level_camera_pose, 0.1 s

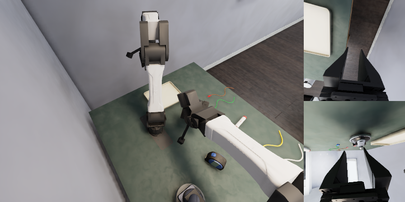R 191 577 340, 32 65 68, -92 6 38, 45. L -43 529 633, 2 100 -6, -54 6 84, 31. Camera 1457, 0 80 60, 100 0 0
R548644335532565568408506538045 L489632408502600494446506584031

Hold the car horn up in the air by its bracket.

R548644336533564569408507538045
